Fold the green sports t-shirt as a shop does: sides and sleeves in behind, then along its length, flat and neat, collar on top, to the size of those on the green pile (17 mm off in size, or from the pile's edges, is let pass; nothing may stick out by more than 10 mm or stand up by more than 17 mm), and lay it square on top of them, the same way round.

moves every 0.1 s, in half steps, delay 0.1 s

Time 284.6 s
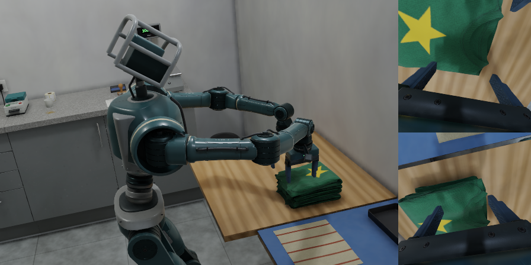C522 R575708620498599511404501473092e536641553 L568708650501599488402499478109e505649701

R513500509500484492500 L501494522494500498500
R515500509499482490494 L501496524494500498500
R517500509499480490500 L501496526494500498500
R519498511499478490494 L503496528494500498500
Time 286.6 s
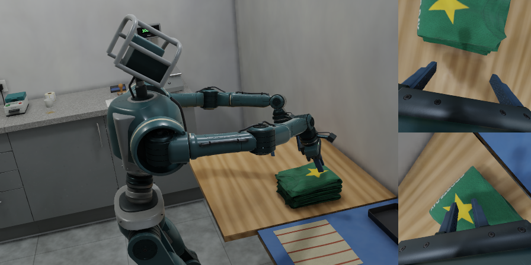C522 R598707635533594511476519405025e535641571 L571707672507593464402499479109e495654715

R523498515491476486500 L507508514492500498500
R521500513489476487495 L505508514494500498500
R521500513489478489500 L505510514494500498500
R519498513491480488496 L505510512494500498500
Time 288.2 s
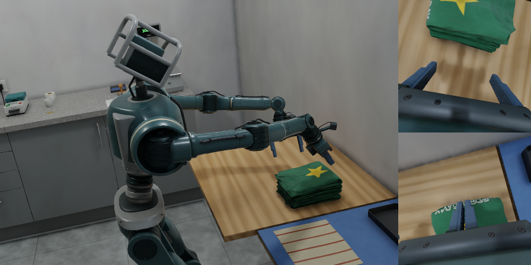C522 R609706642550586511521500402004e532643583 L575712679510587451402500479109e494658715

hold
hold
R502502500500498500500
R502504498
R500506496
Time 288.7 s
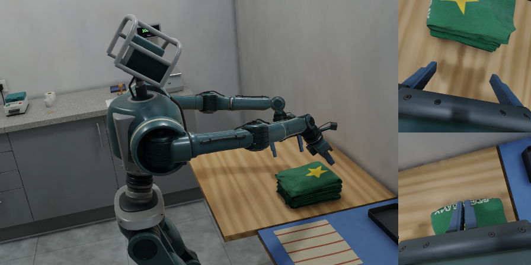C522 R610707642550586511522500402004e532644583 L575713680510587451402499479109e494658715

R500508496
R502508496
R502510496
R500510494502500498500
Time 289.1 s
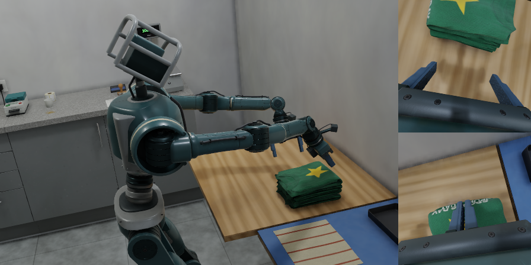C522 R610708641550586511522500402004e532644582 L575713680510587451402500479109e494658715

R500510494
R502508496
R502510498
R500510500
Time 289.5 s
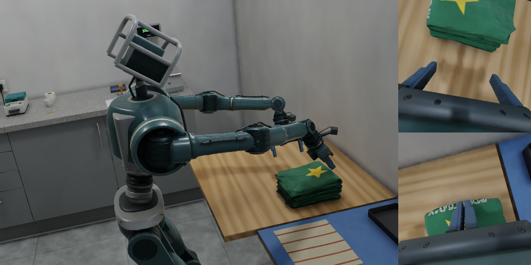C522 R610710640551585512522500402004e532645580 L575713680510587451402500479109e494658715

R500510500
R500510498
R500512500
R502512500
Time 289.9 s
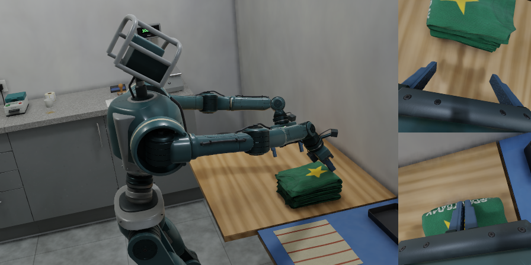C522 R610713640551586512522500402004e532647581 L575713680510587451402500479109e494658715

R502510502
R502510502
R502512500
R502512500
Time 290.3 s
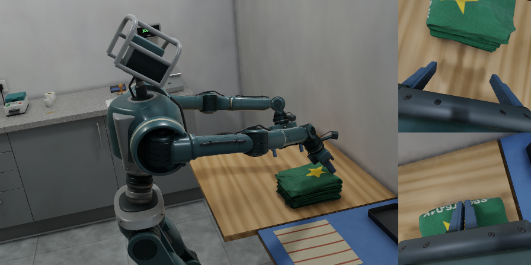C522 R610715640551585512522500402004e531649583 L575713680510587451402500479109e494658715

R502510500
R502508500
R502508500
R502508500
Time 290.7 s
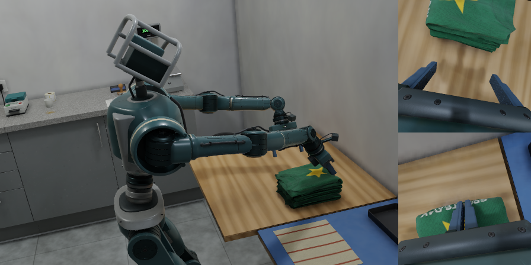C522 R611717640551585512522500402004e530650584 L575712680510587451402500479109e494658715

R500500500
hold
R500500500
hold
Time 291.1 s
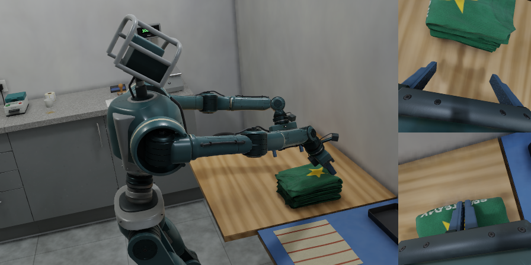C522 R611717640551585512522500402004e531650584 L575713680510587451402500479109e494658715

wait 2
R500502500
R500504500
R500506500498498502500
hold
R500500500
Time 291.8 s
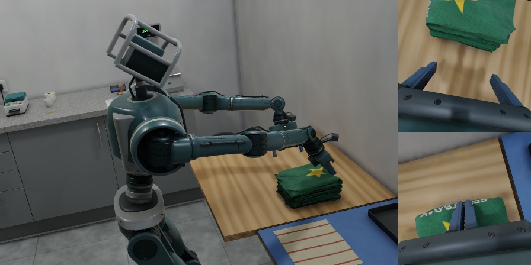C522 R611717640550586511523500403004e530650585 L575712680510587451402500479109e494658715

R500492498
R500484498
R500478498500500500504
R500476500
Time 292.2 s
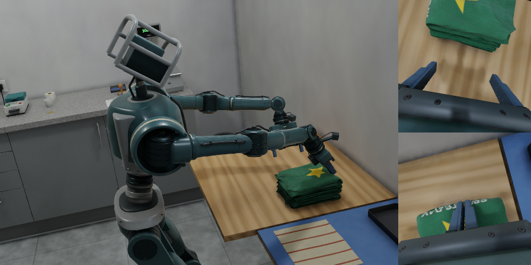C522 R611715640550586511523500403004e531649584 L575713680510587451402499479109e494658715

R500480500500500500508
R500486498
R500490498500502500517
R500494496
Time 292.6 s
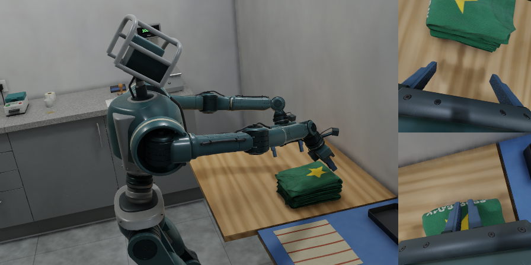C522 R611711640550586511523500403015e532646582 L575713680510587451402500479109e494658715

R498496498500500500528
R500496496
R500494496500500500527
R500494496
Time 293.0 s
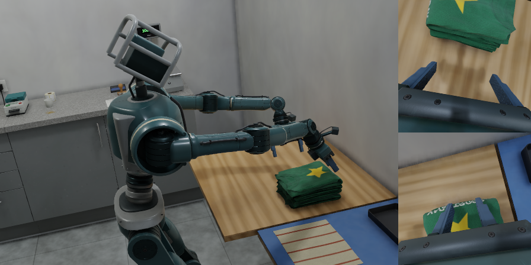C522 R610710639550586511522500403049e532645580 L575713680510587451402500479109e494658715

R500496498500500500516
R500498498
hold
hold
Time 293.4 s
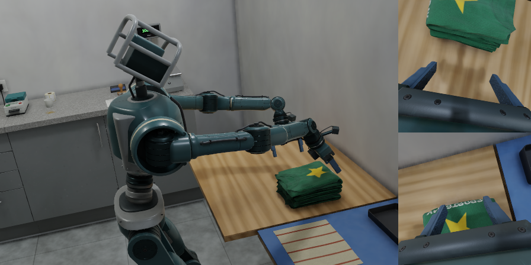C522 R610709639550586511522500402074e533644579 L575713680510587451402500479109e494658715

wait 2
R500502500
R500504502500500500505
R498506504
R498506504502500500506
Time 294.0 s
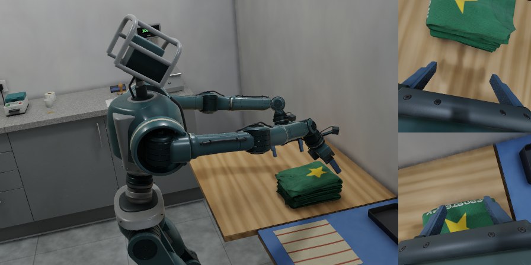C522 R610710639550586511522500402079e533645580 L575713680510587451402500479109e494658715

R500508502
R500508502
R498508502
R498510502
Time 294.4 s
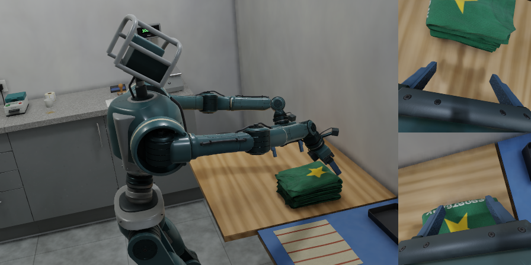C522 R610711639550586512522500402083e532646580 L575713680510587451402500479109e494658715

R500510500
R500510500
R502510500500500498500
R502510500
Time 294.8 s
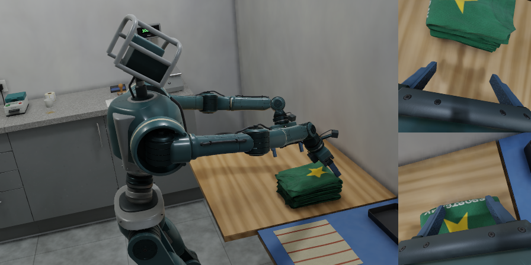C522 R610714640550586512522500402083e532647581 L575713680510587451402500479109e494658715

R502510500
R502512500
R500512500
R500512500
